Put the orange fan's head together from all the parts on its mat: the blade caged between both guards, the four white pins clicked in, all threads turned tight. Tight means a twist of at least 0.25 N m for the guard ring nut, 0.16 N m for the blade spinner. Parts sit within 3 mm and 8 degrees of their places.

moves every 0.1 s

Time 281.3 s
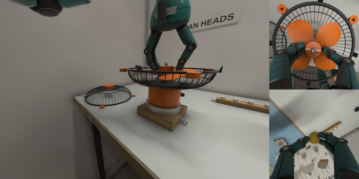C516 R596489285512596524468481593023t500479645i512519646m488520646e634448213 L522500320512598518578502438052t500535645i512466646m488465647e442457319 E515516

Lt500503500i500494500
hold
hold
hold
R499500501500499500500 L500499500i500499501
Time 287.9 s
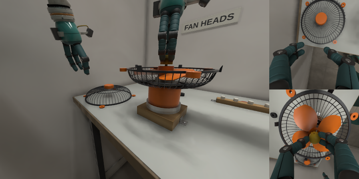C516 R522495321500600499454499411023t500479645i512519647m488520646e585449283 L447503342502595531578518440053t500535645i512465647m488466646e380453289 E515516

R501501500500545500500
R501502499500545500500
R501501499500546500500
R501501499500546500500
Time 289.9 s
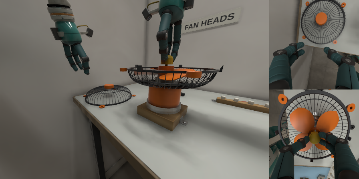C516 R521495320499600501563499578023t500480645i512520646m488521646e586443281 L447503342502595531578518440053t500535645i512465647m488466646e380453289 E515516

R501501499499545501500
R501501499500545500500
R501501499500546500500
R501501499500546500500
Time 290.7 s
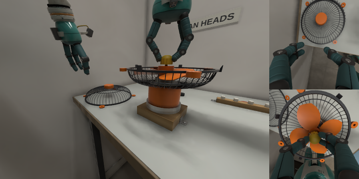C516 R521495321501600501598500481023t500479645i512519646m488520646e585440281 L447503342502595531578518440053t500535645i512465647m488466646e380453289 E515516

hold
R500500500500500500500
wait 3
R500501499t500509497i500493498m500491497
R500501498500499500500t500502500i500499500m500498500
Rt500499500i500501500m500501500
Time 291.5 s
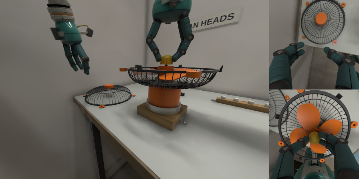C516 R521495321501600501598500481025t500478646i512520647m488521646e585440281 L447503342502595531578518440053t500535645i512465647m488466646e380453289 E515516

R500501499500496500500t500498500i500503500m500503500
R500502498499478500500t500497500i500504500m500504500
R500501498499457500500t500495500i500506500m500506500
R500500499500447500500t500494500i500506500m500504501
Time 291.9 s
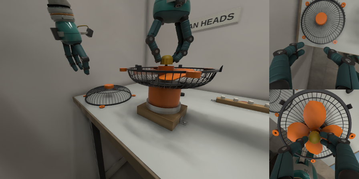C516 R521495320500600501597500523034t500474646i512524647m488525646e585442281 L447503342502595531578518440053t500535645i512465647m488466646e380453289 E515516

R500500500500446499500t500496500i500504500e501505501
R500500500500445499500
R501500499500445500500
R501501499500445500500
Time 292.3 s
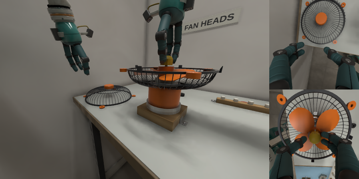C516 R522496320499600501551500586039t500471646i512527647m488527647e586446282 L447503342502595531578518440053t500535645i512465647m488466646e380453289 E515516

R501500500500445499500
R500501500500445499500e499505502
R501500500500445499500
R501500500500445499500
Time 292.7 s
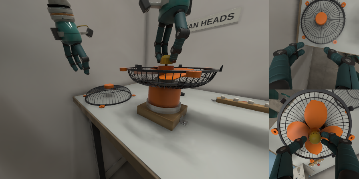C516 R522495320499600500473499596039t500471646i512527647m488527647e586448283 L447503342502595531578518440053t500535645i512465647m488466646e380453289 E515516

R501500501499445500500
R501501501499445499500e500506501
R500500501500445499500
R500500500500445499500
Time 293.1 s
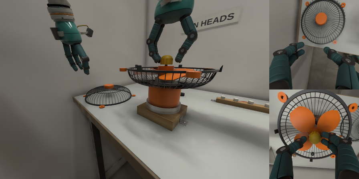C516 R522495320500600499411500546039t500471646i512527647m488527647e586451283 L447503342502595531578518440053t500535645i512465647m488466646e380453289 E515516

R500501501499445500500e499504501
R500500501500446500500
R500500501500445499500e500496499
R500500501500445499500e499493499
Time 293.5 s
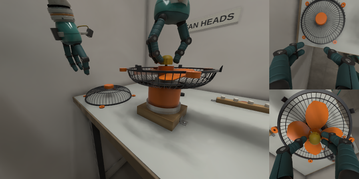C516 R522496320500600499405500468039t500471646i512527647m488527647e585452284 L447503342502595531578518440053t500535645i512465647m488466646e380453289 E515516

R500499501500445499500
R499500500500445500500
R499502500499445500500e499503501
R499500501500445499500
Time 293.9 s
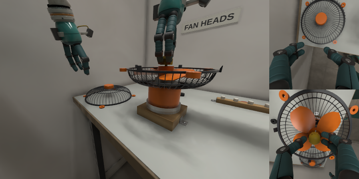C516 R522496321501600499458499409039t500471646i512527647m488527647e585452284 L447503342502595531578518440053t500535645i512465647m488466646e380453289 E515516

R499499500500445499500e499492499
R499500499500445499500
R500500500500449500500e500499500
R500500500500468500500
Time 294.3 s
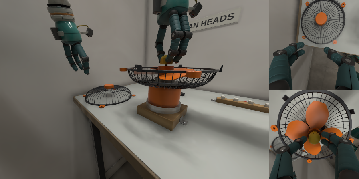C516 R522496321501600500531500405039t500471646i512527647m488527647e584451284 L447503342502595531578518440053t500535645i512465647m488466646e380453289 E515516

hold
R500501500500498500500
hold
hold
R500499500t500505500i500496500m500495500
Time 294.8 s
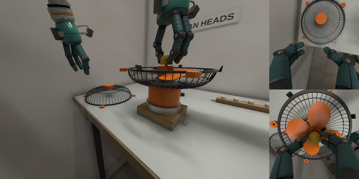C516 R522496321501600500535500406039t500471646i512527647m488527647e585451284 L447503342502595531578518440053t500535645i512465647m488466646e380453289 E515516

R500498500i500495500m500494500
Rt500506500i500495500
Rt500506500i500495500m500494500
R500500500500501500500t500506500i500495500m500494500
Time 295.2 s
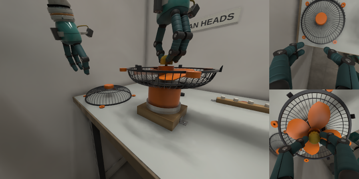C516 R522495321501600500535500406028t500476646i512522647m488522647e585451284 L447503342502595531578518440053t500535645i512465647m488466646e380453289 E515516

Rt500500499i500495500m500499500
Rt500502499i500499500m500498499
R500500500500504500500t500509497i500496498m500493497
R500500500500522500500t500515495i500492497m500489496
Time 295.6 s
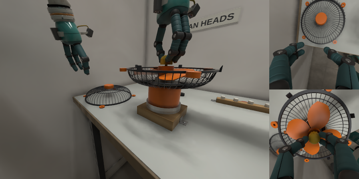C516 R522495321501600500532500405026t500477646i512520647m488520647e584451284 L447503342502595531578518440053t500535645i512465647m488466646e380453289 E515516

R501500500500542500500
R501500500500552501500m500490497e501493498
R501500500500554501500t500513496
R501500500500554500500
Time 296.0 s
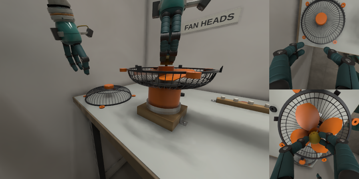C516 R522496321501600499465500406024t500478645i512520646m488520647e585449283 L447503342502595531578518440053t500535645i512465647m488466646e380453289 E515516

R501500500500555500500
R501500499501555500500e502491497
R501500499501555501500
R501500499500555501500
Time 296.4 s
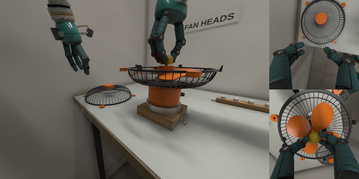C516 R522495320500600499408500461024t500479645i512520646m488520647e585446282 L447503342502595531578518440053t500535645i512465647m488466646e380453289 E515516

R501500499500555501500
R500500499500555500500i500491497m500488496e501492497
R500500499500555500500t500514495i500489497m500487496
R500500499500555501500t500516494i500488496m500486495
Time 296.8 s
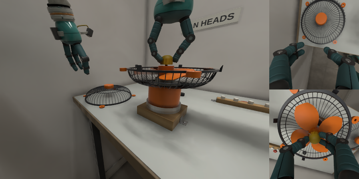C516 R522495320500600499408500539024t500479645i512520646m488520647e586443281 L447503342502595531578518440053t500535645i512465647m488466646e380453289 E515516

R500500499500554501500t500514495i500489497m500487496e500490497
R500500499500554501500t500516494i500488496m500486495
R500500499500555500500t500511496i500491497m500489496
R500499499500555500500m500489497
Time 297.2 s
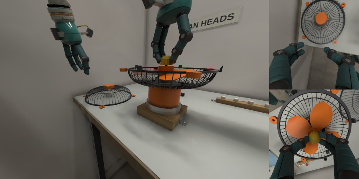C516 R522496320499600500465500594024t500479645i512520646m488521647e586440280 L447503342502595531578518440053t500535645i512465647m488466646e380453289 E515516

R500499500500555501500t500512496i500490497m500488496e499489496
R500500500501555501500t500514495i500489496m500487496
R500499500501555500500t500516494i500488496m500486495
R500499500500554500500i500487496m500485495
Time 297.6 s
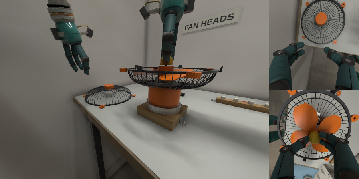C516 R521496320499600501543500590024t500479645i512520646m488520647e585436279 L447503342502595531578518440053t500535645i512465647m488466646e380453289 E515516

R500500500500554501500e496489497
R500499500500555501500
R500499500500555501500t500514495i500490496m500488496
R500499500500555500500t500516494i500488496m500487496e495488496
